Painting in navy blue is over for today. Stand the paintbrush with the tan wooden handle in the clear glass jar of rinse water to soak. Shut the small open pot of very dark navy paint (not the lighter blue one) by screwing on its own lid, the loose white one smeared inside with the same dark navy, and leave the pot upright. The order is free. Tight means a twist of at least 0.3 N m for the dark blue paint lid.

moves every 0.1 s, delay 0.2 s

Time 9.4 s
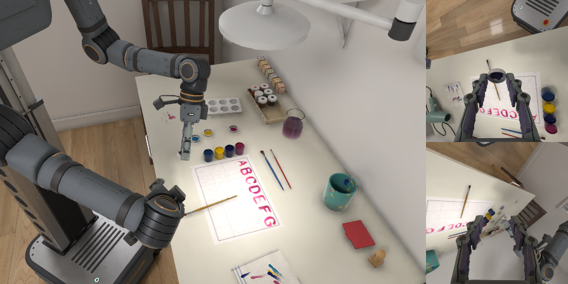C545 R474661368495564577431442544052e405601355 L481669408485590458491540591036e419621473

R497495520511494492500 L486490474493504504500
R497496512507496495500 L491494485
hold
L498497498
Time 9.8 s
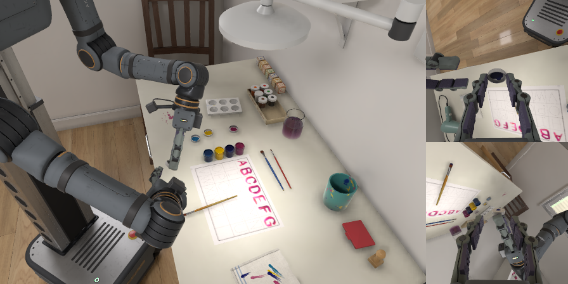C545 R474660376493551586421445526052e408598355 L475665396476584451492548587036e417622464

hold
hold
hold
hold
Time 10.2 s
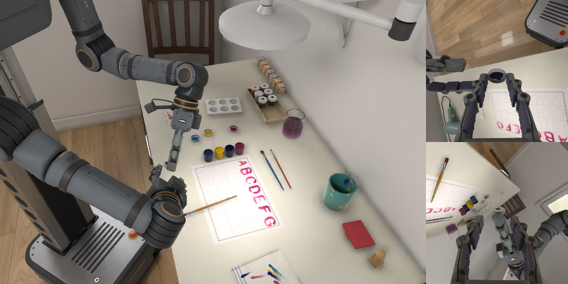C545 R474659377493549587420446524052e409597354 L474664395476583450493549587036e417622463

R498498501
R497497501
R496497501
R496497501
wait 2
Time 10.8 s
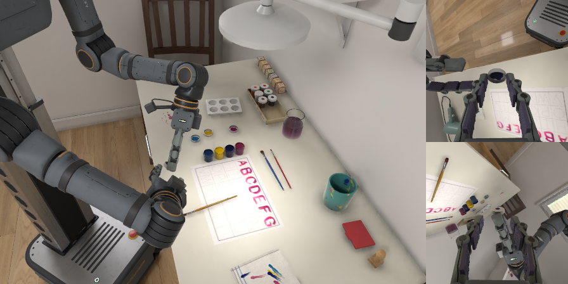C545 R474659377493549587419446524052e408598355 L474664395476583450493549587036e417622463

hold
R498503509
R498507519
R497512529
R496515533499500500500
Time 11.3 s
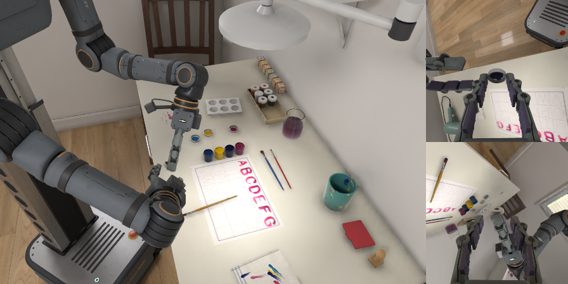C545 R473659377493549587420446524052e408598355 L474664395476583450493549587036e417622463

R496515532
R496512526
R497508517
hold
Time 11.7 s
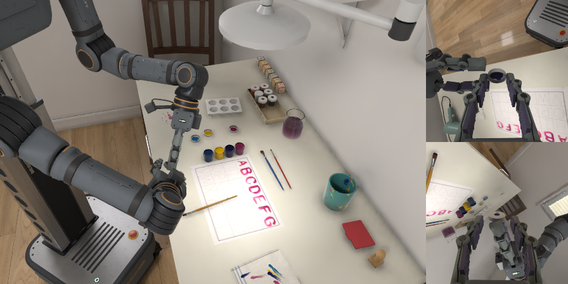C545 R473664387492549587420445524052e407601360 L474664395476583450493549587036e417622463

hold
R498499501500500499468
hold
R498498501
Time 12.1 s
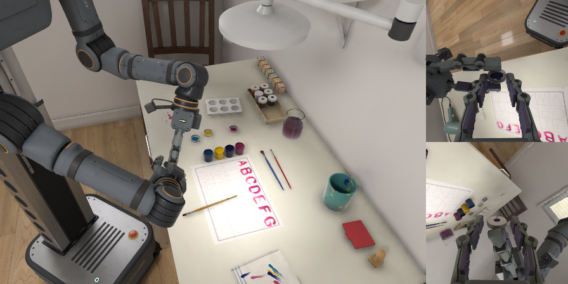C545 R472666391493549587420446524052e407601362 L474664395476583450493549587036e417622463

R498498500500500500500
hold
hold
hold
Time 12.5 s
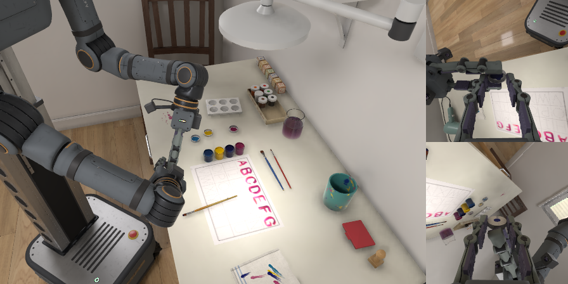C545 R472666391493550587419446524035e406602363 L474664395476583450493549587036e417622463

hold
L499500500500500500512
hold
hold
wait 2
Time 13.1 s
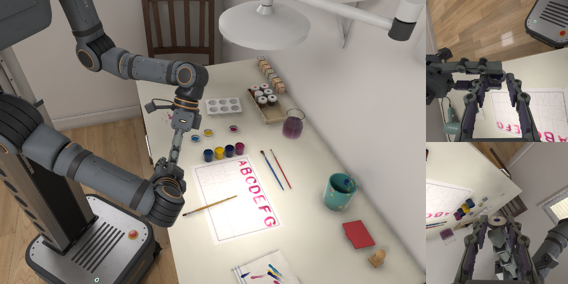C545 R472666391493550587419446524035e406602363 L474664395475583450493549587036e417622463

hold
L499495502
L500489506
L502481511
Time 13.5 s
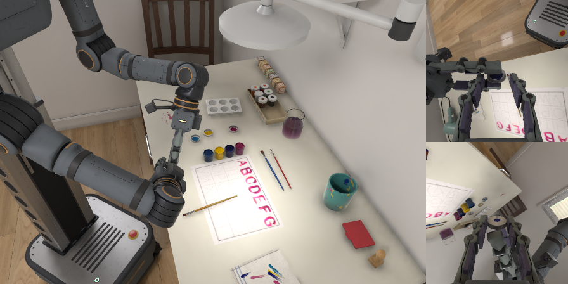C545 R472666391493549587419446524035e406602363 L474664395475583450493549587048e417622463

L503474515
R499498501499506510500 L504473516
R499499501497516528500 L503476514
R499499501496526546500 L502483509500500501500
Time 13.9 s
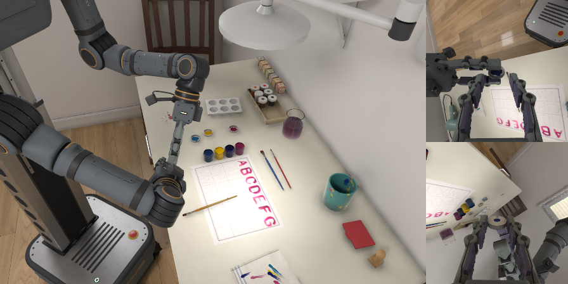C545 R472666391493549587420446524035e406602363 L475659398476583450493549587048e418622466

R498499500495533557500 L501490505
R498498500494535561500
R498498500494536562500
R498498500494535562500
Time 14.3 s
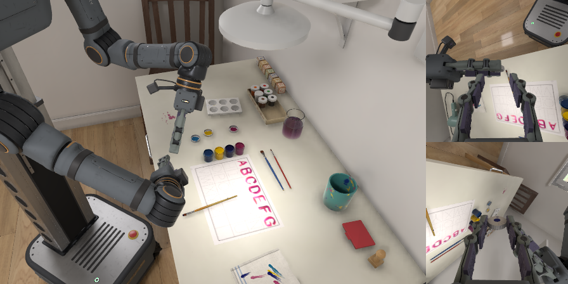C545 R473666391493549587462418543035e407601362 L476653401475583450492549587048e421621470

R498498501495536562500
R498499500495536562500
R498499500494536562500
R498499500494536563500
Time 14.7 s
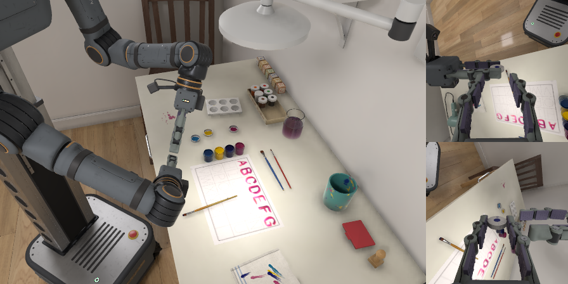C545 R473666391493550587538421548035e407601363 L476653401475583450492549587048e421621470

R498498500494535563500
R498498500495536563500
R498498500495536562500
R498498500495530552500
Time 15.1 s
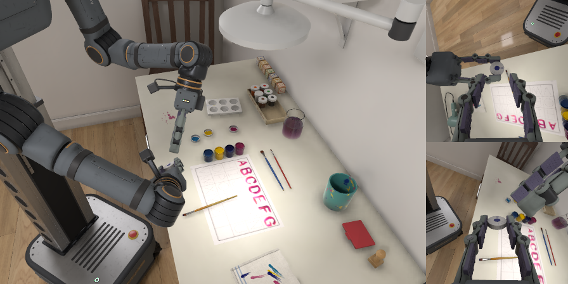C545 R472666391492550587592470525035e406602363 L476653401475583450492549587048e421621470

R498499500497519534500
hold
hold
hold
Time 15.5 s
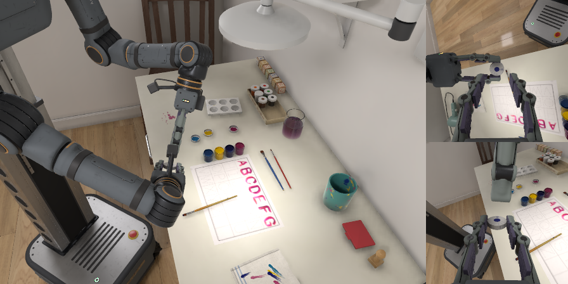C545 R472666391492549587597523496035e407601363 L476653401475583450492549587048e421621470

R498498500
hold
hold
hold
L497506496
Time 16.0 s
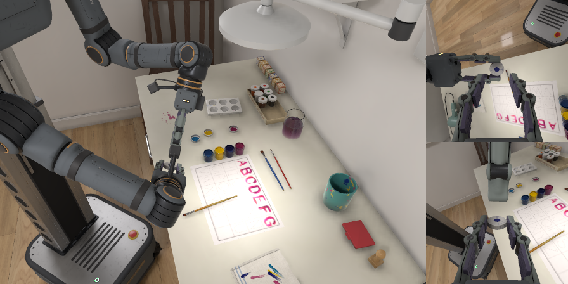C545 R473666391492549587597525494035e407601362 L476653401475583450492549587048e421621470

L495513492
L492520487
L491523485
L492521486
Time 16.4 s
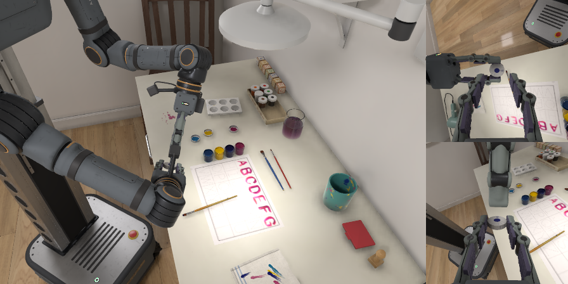C545 R472666391492549587597525494035e407601362 L476656400475583450492549587048e421621469

L493518489500500499500
L495511493
hold
hold
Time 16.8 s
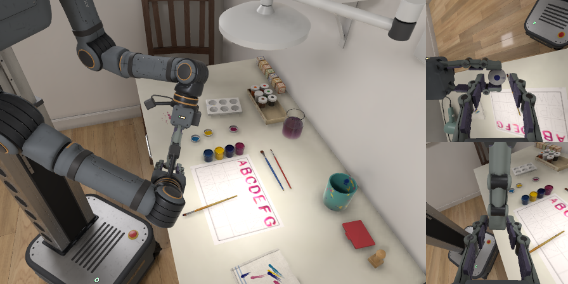C545 R472666391492549587597525494035e407601362 L474663396475583450492549587048e417622464

L498500500500500500472
L499499500
hold
hold
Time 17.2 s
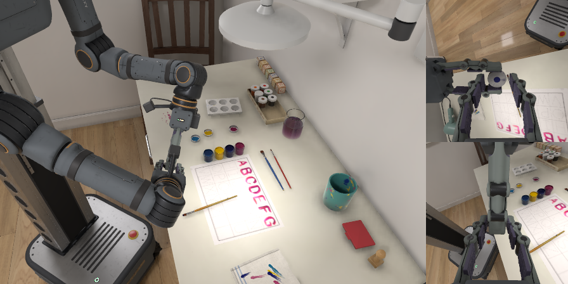C545 R472666391492549587597525494035e407601362 L473664395475583450493549587046e416622463

hold
hold
hold
hold
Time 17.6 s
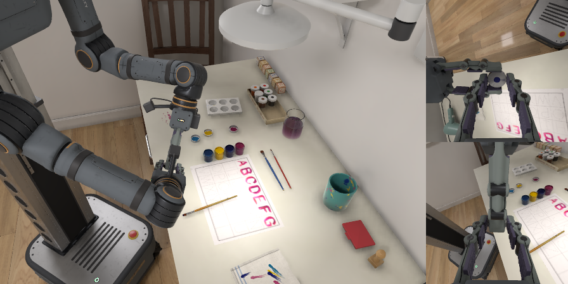C545 R472666391492549587597525494035e407601362 L473664395475583450493549587036e416622463

R498499500500501500515
hold
hold
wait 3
R499496497 L498502505502499500500
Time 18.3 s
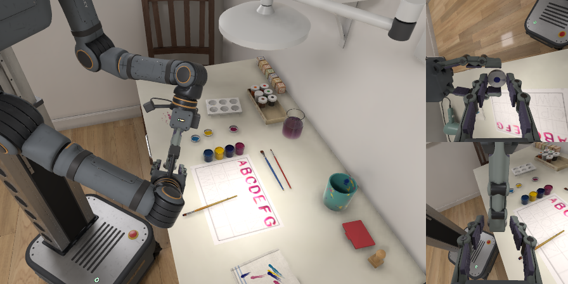C545 R472666391493549587597525494050e406602362 L473663395475583450493549587036e416622463

R499492489 L498506513504496500500
R500486479 L501513525508492501500
R501481471 L506518537513487502500
R501480469 L518521545516484502500
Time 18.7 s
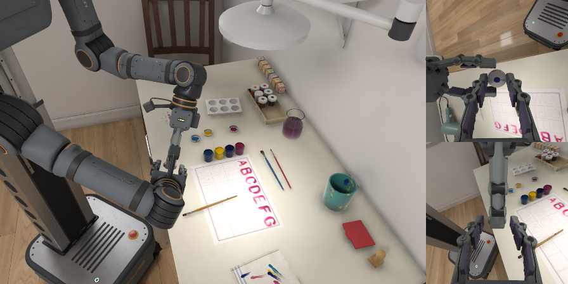C545 R473665389493549587597525494050e406602362 L473665397476584452491547588036e416622464

R501482472 L531521549518481502500
R500487480 L542519550519479501500
R500492489500499500500 L549518549519478500500
R499496496 L552516549519478499500
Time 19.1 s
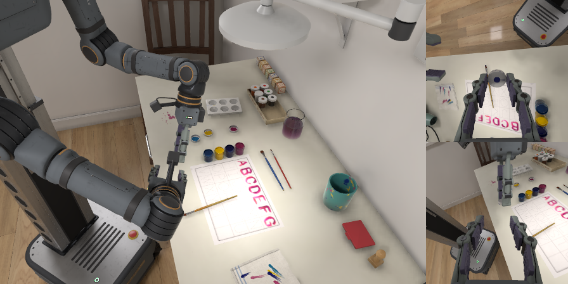C545 R473660380493549587597525493050e407600358 L479671411481591463474532591036e418622471

L552516549518477498500
L552515549518477497500
L552515548517477495500
L550514546517478495500
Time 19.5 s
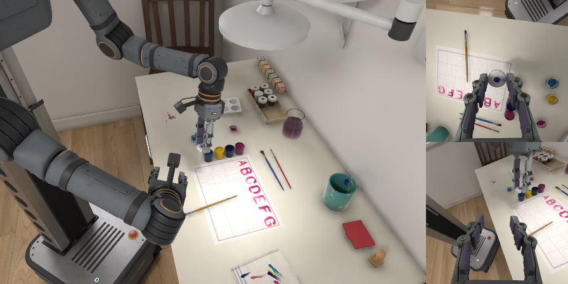C545 R474659378493549587597525494050e408599356 L496677426488597478452514587036e429619476

L546513542515480494500
L538511535512483495500
L529508527509487495500
L518504518506491496500
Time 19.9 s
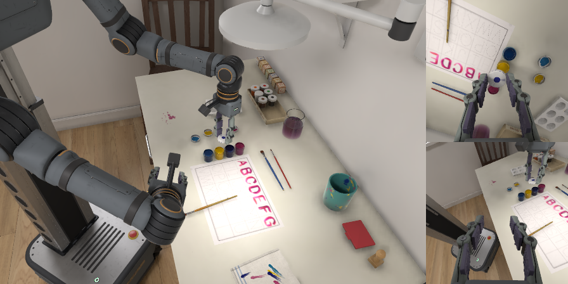C545 R474659378493549587597525494050e407599356 L512682440496600493433502575036e439616476

L509501509
hold
hold
hold
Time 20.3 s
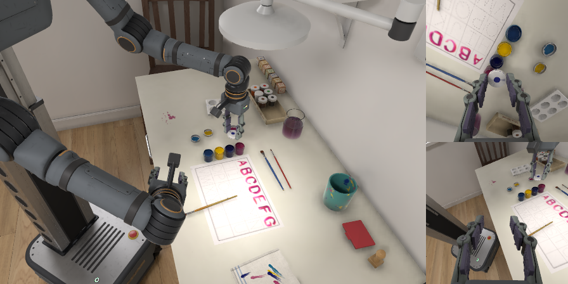C545 R474659378493549587597525494050e407599356 L518684446500600499426500568036e443614475

hold
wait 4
L496506496501501500500
L494514493501502500500
L491524491
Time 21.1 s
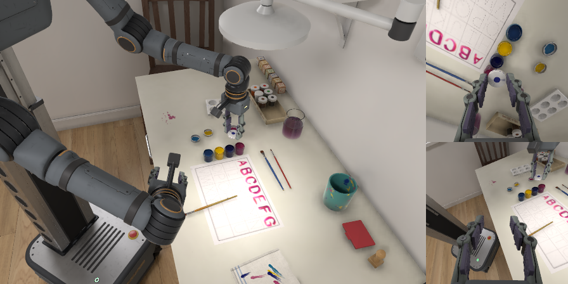C545 R474659378492549587597525494050e408599356 L519684446500600500426500567036e443614475

L491528491500503500500
L493525494
L495519496
L497513499
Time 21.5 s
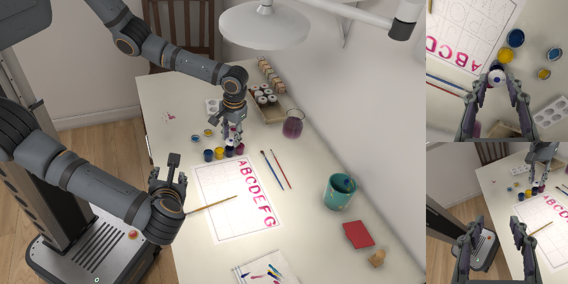C545 R474659378493549587597525494050e408599356 L516691443499600500428499569036e443614472

L498509500500500499500
L499508500
L499506499
L499504499
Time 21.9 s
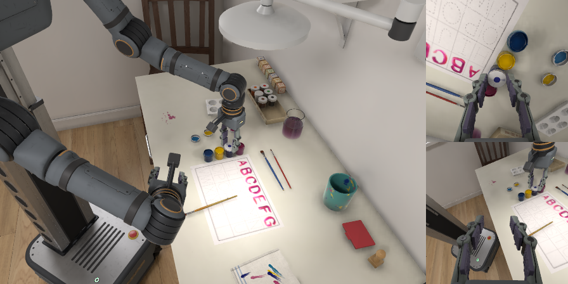C545 R474659378493549587597525494050e407599356 L516696443500600500428500570036e443614470

hold
hold
hold
L499502500500519500500
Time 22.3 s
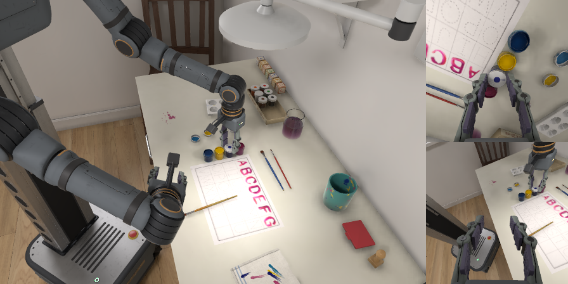C545 R473659378493549587597525494050e408599356 L516697443500600500428500570036e443614469

L498502500500538500500
L498502500500554500500
L497502501500561501500
L498502501501563501500
L498502501501560501500
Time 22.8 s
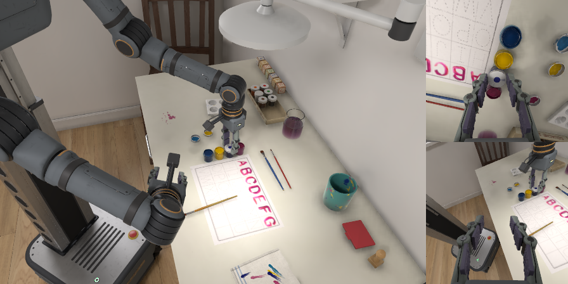C545 R474659378493549587597525494050e408599356 L516697443500600500452500588036e443614469

L498502501501544500500
L498502501500526500500
hold
hold
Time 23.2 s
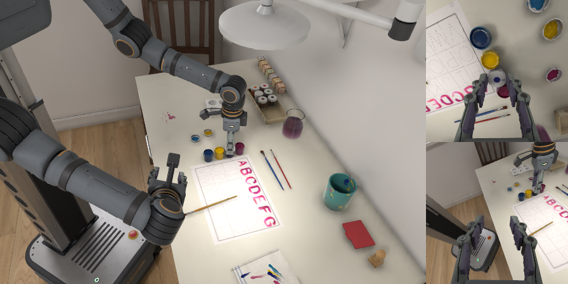C545 R473659378493549587597525494050e408599356 L516697443500600500514500599036e444614469

hold
L497502501
hold
hold
R500499500500503499503 L497496501
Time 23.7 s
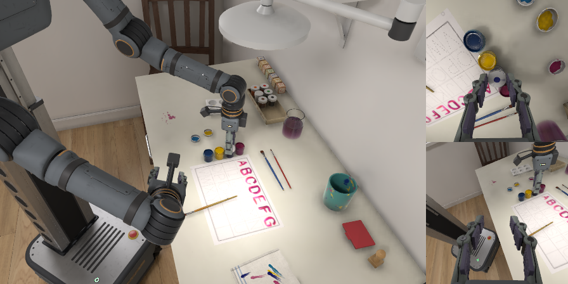C545 R474659378493549587597525494050e408599356 L516697443500600500523500597036e443614469

R502500499501505497500 L497489501
R505502499503509495500 L498482501500496501500
R507503498504512494500 L499474500500491501500
R509505497505515492500 L498467499499481501500
R511505497505518491500 L497460496499472502500
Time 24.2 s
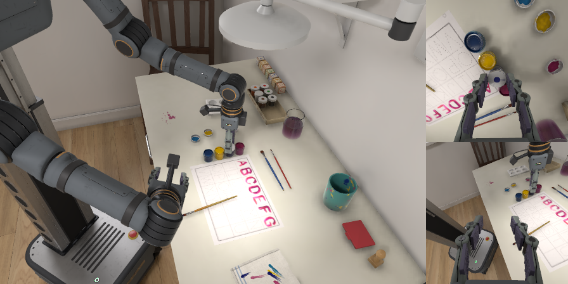C545 R475659378497549587597523490053e405601356 L516695443500600500522500597036e442614470

R512506497506519491500 L495457486498462503500
R513506497506520491500 L491458473498456504500
R513506496506520490500 L486464459499452505500
R513506495506520490500 L483470448499450505500
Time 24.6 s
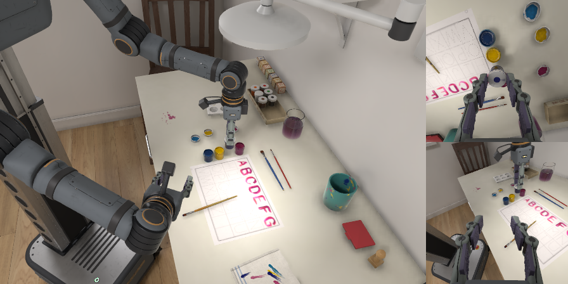C545 R478661377517543589595515475053e399606357 L516684442499600499497501600036e441615473

R513506495506519490500 L481473441500450506500
R512506495506519491500 L481475439500450506500
R511505496505517491500 L480475439500450506500
R509505497505515493500 L481476439500450506500
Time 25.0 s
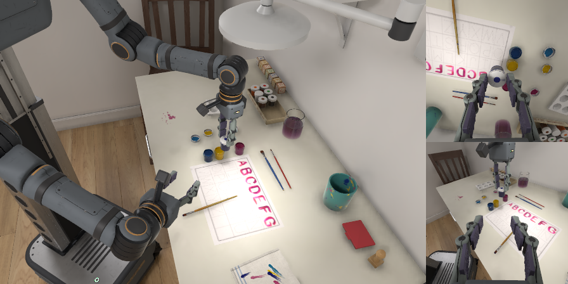C545 R483663376539535585589508456053e393611359 L511674428495600496447501585036e440615466

R507503498504512494500 L480476439501450507500
R505502499503509496500 L481476440501451507500
R503501499501506497500 L482478444501454507500
R502500501 L484480450501459506500
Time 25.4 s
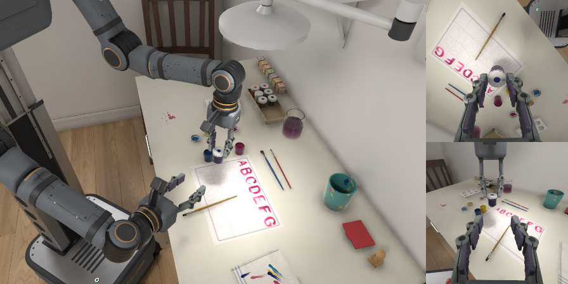C545 R487665374555526579581504442053e389614361 L505667409492599493411496545036e439614452

R505501507500501499500 L487484461501468505500
R510503515 L490487471501476504500
R516505524 L494492483500486503500
R520507529
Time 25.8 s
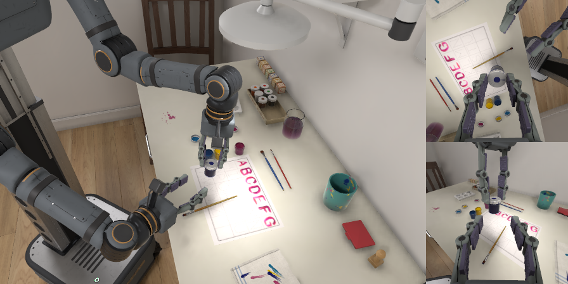C545 R488666374560524576578503438053e388614362 L500661392488599490401488499036e437611441

R520507528
R516506523
R509503515
hold
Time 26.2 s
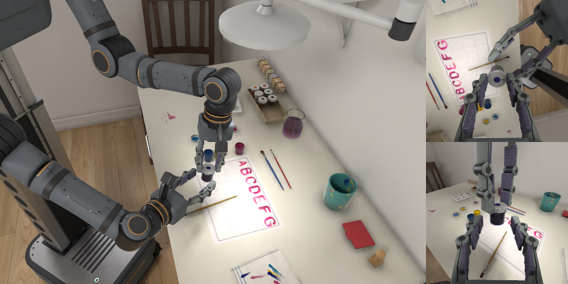C545 R494668382560523577578503438053e396610363 L499659387487599489402486487036e437610438

hold
hold
R498498500
hold
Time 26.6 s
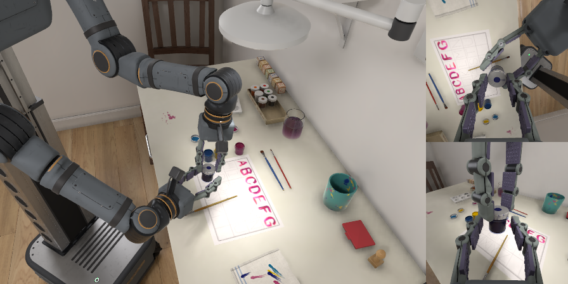C545 R497669386560524577578503438053e400607362 L499659387487598488402486487036e437610438

hold
hold
L499499501
hold
hold
R498498501500500500462
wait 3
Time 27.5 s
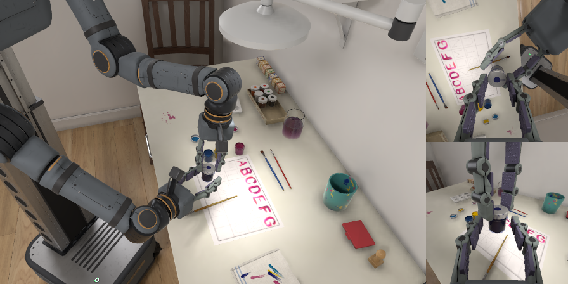C545 R497669386560524577578503438053e400607362 L499659388487598488402486487036e437610438

hold
hold
hold
hold
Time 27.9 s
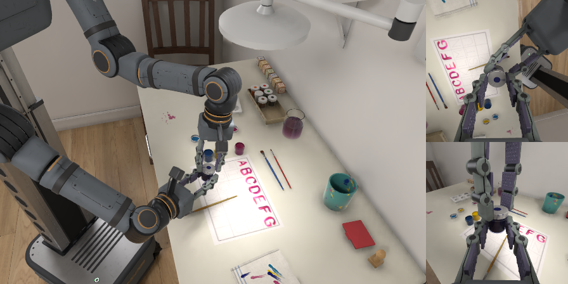C545 R497669386560524577578503438030e400607362 L499659388487598489402486487036e437610438

L499499500499510498500
L499499500496529496500
L499499500494548494500
L499499501492560493500
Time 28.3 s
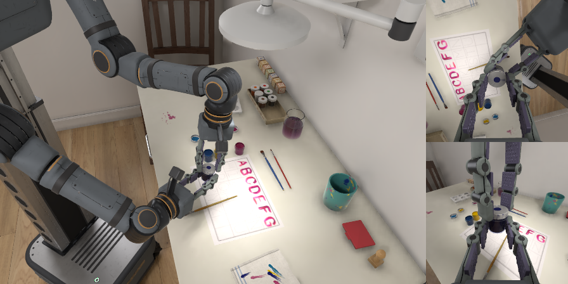C545 R497669386560524577578503438029e400607362 L499659388487599489402486489036e437610438

L499499501492564492500
L499499501492565492500
L499499500492566492500
R498498500 L498499500492566492500
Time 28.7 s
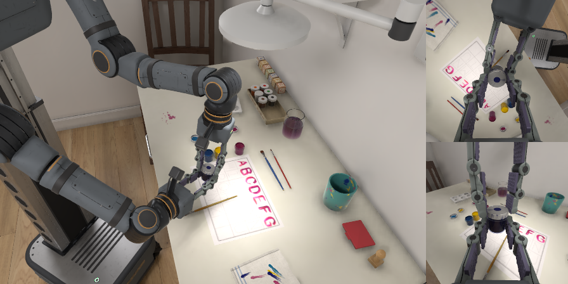C545 R497669386560524577578503438029e400607362 L499659388487599489410493544036e437610438

L499499500492566492500
L499499500492566492500
L499499501492566492500
L499499501492566492500
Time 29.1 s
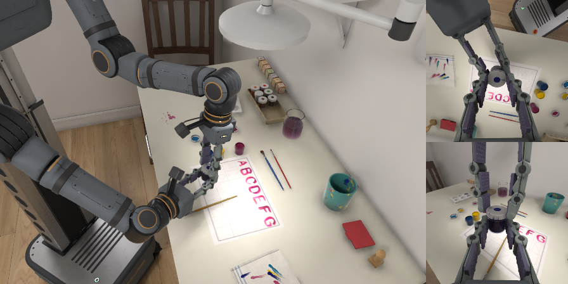C545 R497669386560524577578503438029e400607362 L499659388487599489461506592036e437610438

L499499501492566492500
L499499501492566492500
L499499501492566492500
L499500501492566492500
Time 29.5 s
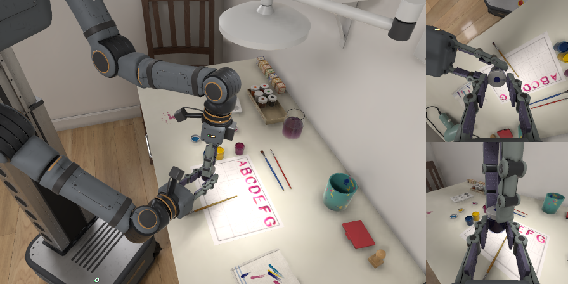C545 R497669386560524577578503438029e400607362 L499659388488599489532515594036e437610438

L499500501492566492500
L499499501492566492500
L499499500492566492500
L499499500492566492500
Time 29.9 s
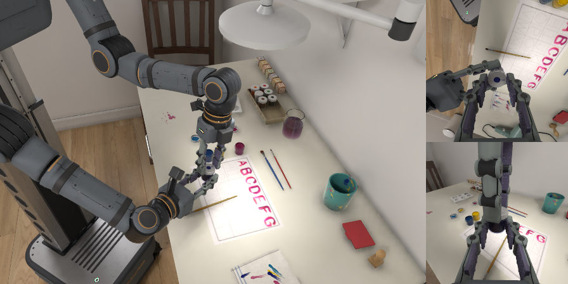C545 R497669386560524577578503438029e400607362 L499659388487599489586517547036e437610438

L499499500493563492500
L499499500493558493500
L499499501494553493500
L499499501494551494500
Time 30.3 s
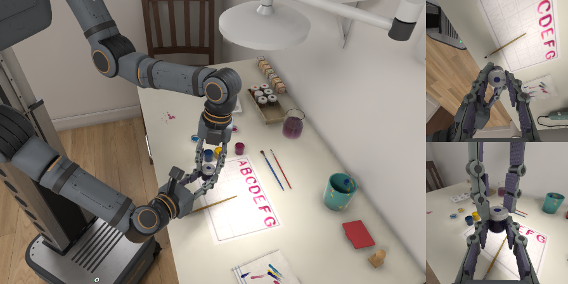C545 R497669386560524577578503438029e400607362 L499659388487599489597510478036e437610438

L498499501494551494500
L498499500493551495500
L498498500493551495500
L498498501493551495500
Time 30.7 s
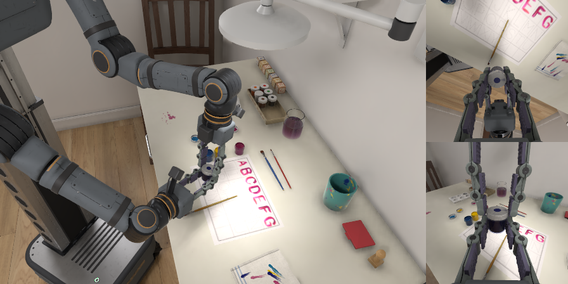C545 R497669386561524576578502437029e399608363 L499660388488599489571501429035e437610438

L499499502495543495500
L499499502497529496500
L499499503499515498500
L499499503
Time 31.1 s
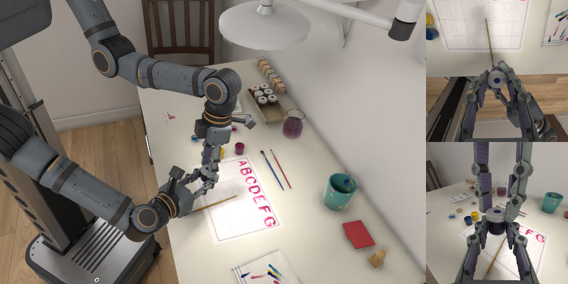C545 R497669386561524576577502437029e399608363 L499660387487598488526492404035e437610438

hold
hold
R496497498500498500521
hold
hold
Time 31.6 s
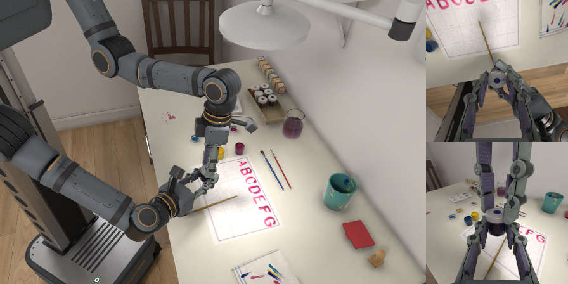C545 R497669386561524576577503437029e399608363 L499660387487598488514490402035e437610438

hold
hold
hold
R497498499 L500499502
